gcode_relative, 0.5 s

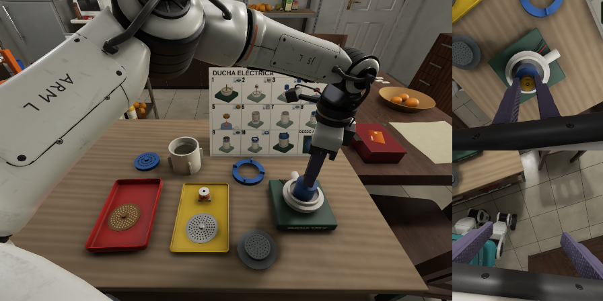R 301 -322 404, 0 0 -100, 0 -100 0, 128. L 545 12 125, 0 0 -100, 100 2 0, 26. Base. Head 27 41. Camera 145 38 509, 67 34 -65, 45 -89 0

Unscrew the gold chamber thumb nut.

T2 G91 G1 X0.0 Y-0.2 Z-0.3 A0.0 B-0.1 C-1.1 S38.5
